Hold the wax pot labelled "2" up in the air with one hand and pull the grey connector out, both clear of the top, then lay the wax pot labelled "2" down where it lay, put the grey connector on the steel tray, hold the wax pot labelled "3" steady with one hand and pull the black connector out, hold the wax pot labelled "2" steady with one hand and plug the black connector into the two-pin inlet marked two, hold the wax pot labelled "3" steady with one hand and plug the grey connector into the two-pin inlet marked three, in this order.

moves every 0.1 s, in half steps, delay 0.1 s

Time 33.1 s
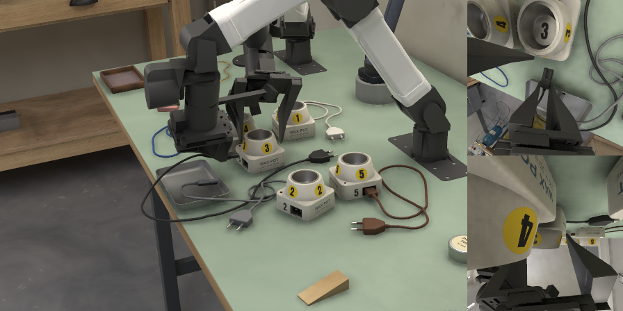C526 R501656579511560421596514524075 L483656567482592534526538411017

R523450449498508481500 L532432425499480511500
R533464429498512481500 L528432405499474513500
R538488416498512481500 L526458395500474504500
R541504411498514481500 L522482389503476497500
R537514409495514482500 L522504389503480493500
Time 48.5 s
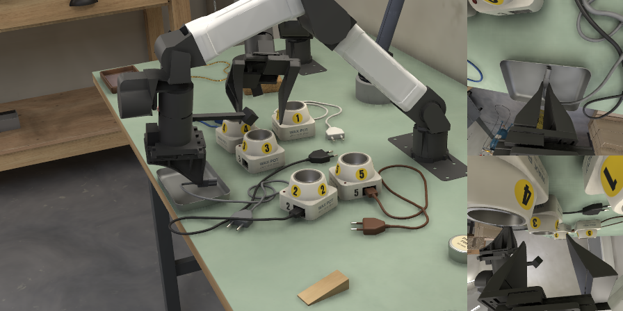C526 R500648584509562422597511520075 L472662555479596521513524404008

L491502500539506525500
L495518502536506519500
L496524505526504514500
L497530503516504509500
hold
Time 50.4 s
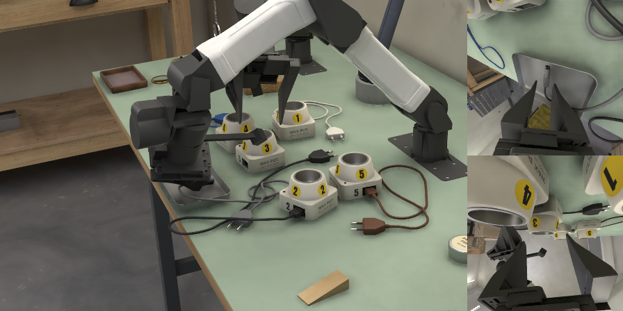C526 R500648584509562422597511520075 L471662555467582546507551414030

L511518472459492470500
L506516477464492473500
L506512487476494480500
L504512495490498489500
hold
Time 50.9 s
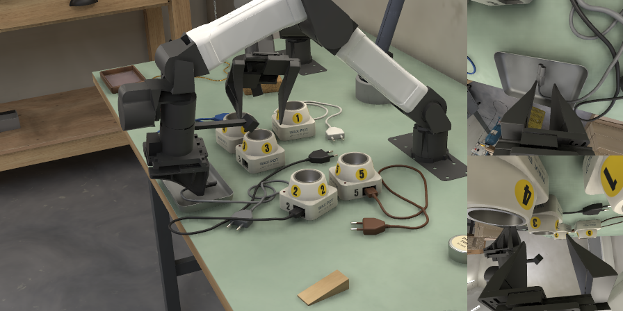C526 R500648584509562422597511520075 L473663551481596520520524405030

hold
L504512500
L505512498493498490500
L510512493486496483500
L511510490481494478500
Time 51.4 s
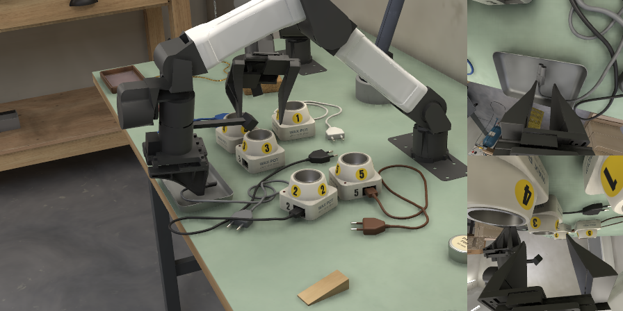C526 R500648584509562422597511520075 L473663551482597518520522405030

L512510488481492478500
L511512490484494482500
L510510493
L507504503492498490500
L503492512485498484500
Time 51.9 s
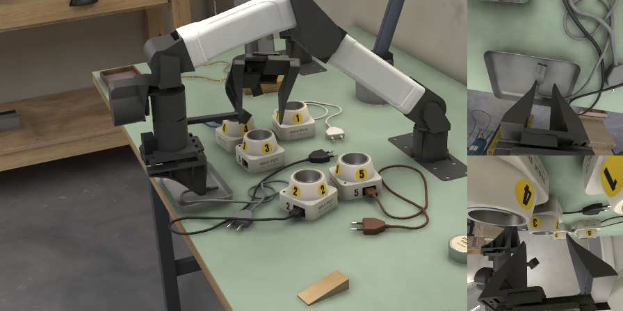C526 R500648584509562422597511520075 L474663549491599506526508404030

L500492520481500480500
L494502522479500479500
L497512516482500481500
hold
hold
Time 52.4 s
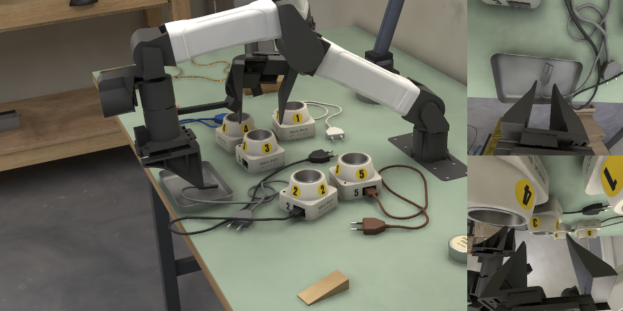C526 R500648584509562422597511520075 L472661553502600493527492404030

hold
hold
L505506503486502498495
L506506501473506501500
L509502504466510502500
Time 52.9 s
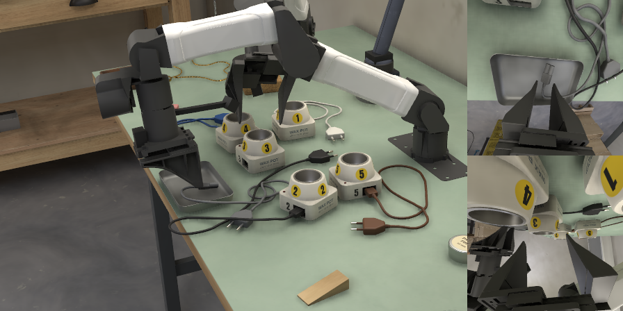C526 R500648584509562422597511520075 L473662553504599489526488404025

L502488501468510507500
L498486495476506509500
L499494488489502506500
L501498494
hold
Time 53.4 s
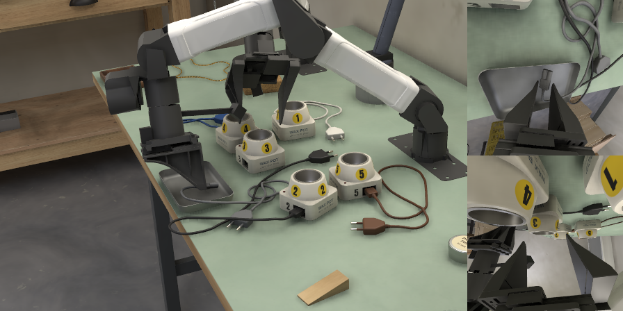C526 R500648584509562422597511520075 L474664552503595469520469407025

hold
L505518494499498497500
L510534487500498491500
L512536488
L509536489
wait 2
L508516488499498497500
L504500486497496501500
L504498486499496502500
hold
L503500488
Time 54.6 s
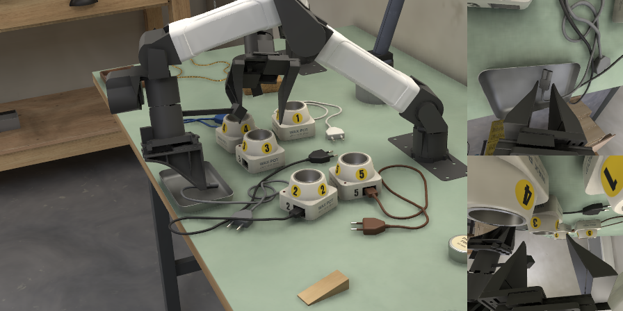C526 R500648584509562422597511520075 L474664552502595469520470407025

L503500488497498501500
hold
L503500488497498501475
L504500486
hold
hold
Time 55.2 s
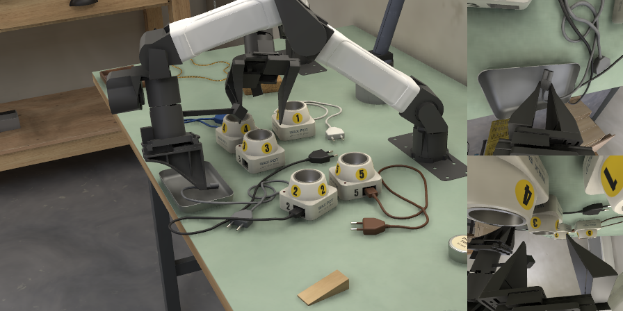C526 R500648584509562422597511520075 L475664552502595469521469407017

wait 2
R502466492495504502500 L506466501512498503500
R505456485493508501500 L511440514525498503500
R496482476494504499500 L516438527538498509500
R490518469496496498500 L516454536546496515500
R490530469499492497500 L523468541549496518500
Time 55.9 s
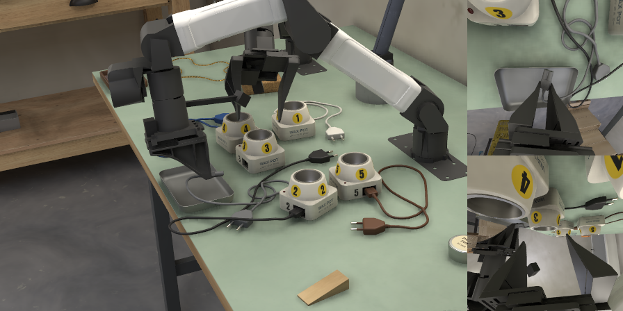C526 R500647583507561421598510517075 L478659555503599488522487403017

R489532477503490499500 L523484541549496518500
R487534490 L524500540549494518500
R490542498504498500500 L523510537546494519500
R495540502 L520516529537494519500
R495534502 L514516522527496517500
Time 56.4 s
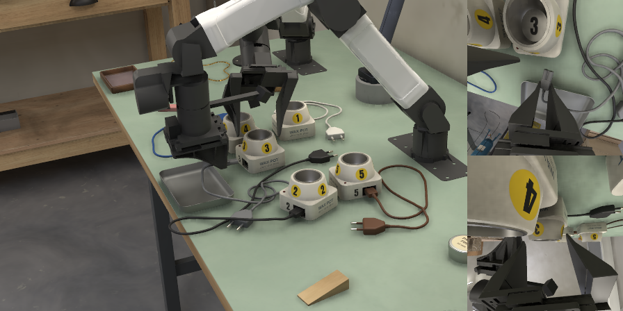C526 R499653579511562423597509522075 L484660565490596528527530408017

R495528502 L505508513516498514500
hold
R496522505
L500494500
R496520505503498499460
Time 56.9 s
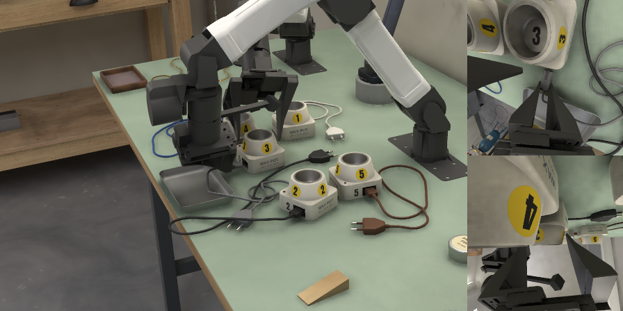C526 R499654579511562422597510522075 L485662568485592536527539412017

R496520505503498499460
R497520503503500499460 L498492499502500505500
R494520504502500501490
R494520504503500499490
R496524509507502499490
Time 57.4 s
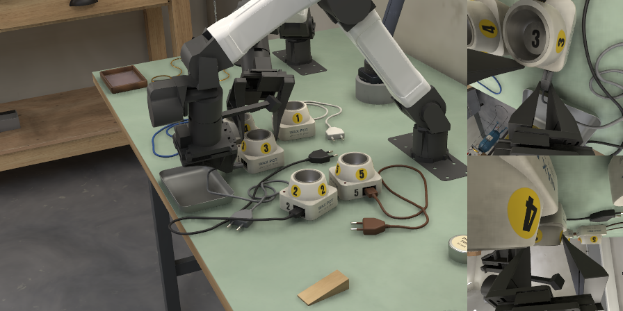C526 R499654579512562422597509523060 L485662568485592537527540412017

R498526514510502498500
R500528515
R500528515510502498500
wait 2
L500500500497500505500
L503506503496498505500
L507504503
L514504504
L519504507499500497500
L523502508501500494500
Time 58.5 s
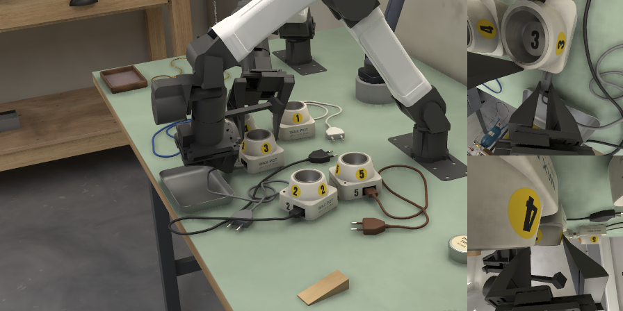C526 R499655579512562422597509523060 L486663569482591536526540412017

L523498513501500494500
L524492520503500493500
L522488523505500494500
L521488525507500490500
L521492525509498486500
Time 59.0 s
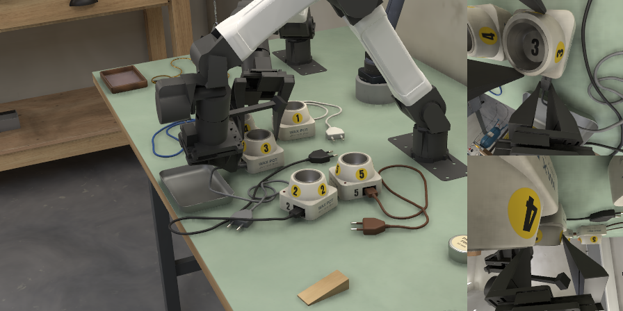C526 R499655579512562422597509523060 L488663570483591537527540412017

L523498522511494481500
L537504519514490469500
L554508516516486461500
L556508517515488463500
L554506521
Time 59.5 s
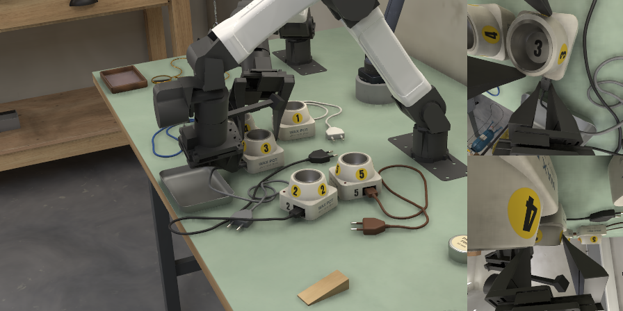C526 R499655579512562422597509523060 L489663570486592538534540415017

hold
hold
R455562536521516507500 L607496540519500449500
R411588554529528518500 L658484559524500428500
R376580549525536527500 L704470574531490404500
R347568542519542535500 L736456589535484386500
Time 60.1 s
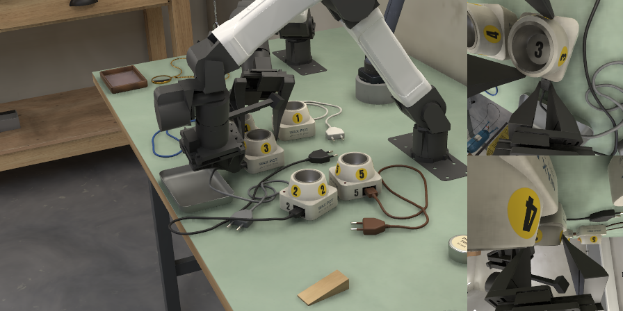C526 R498655579511562423597510522060 L490664570488591539537540416017

R341566544518544537500 L728444589538508388500
L719436588541532387500
L722440587537512385500
L728448583533482381500
L722440582535500386500
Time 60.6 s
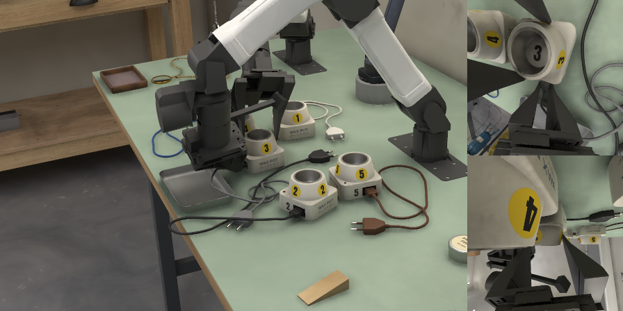C526 R498655579511562423597511522060 L492664571489591541537542417017

L716432586540530389500
L719438583537512387500
L728444578532482383500
L721436580533500385500
L715432583538530390500
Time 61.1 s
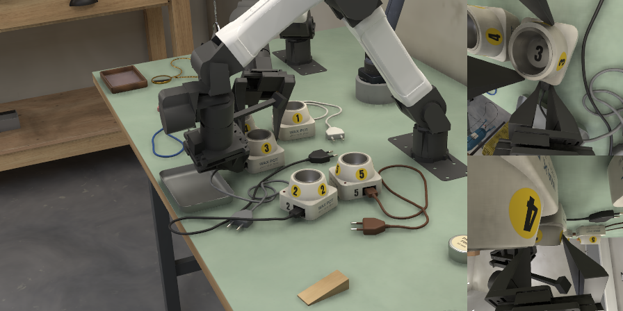C526 R498655579511562423597511523060 L492664571488590541541542419017

R342566542 L717438582536512389500
L725446579531482384500
L719438579532498387500
L713430583538530390500
L718438581534512388500
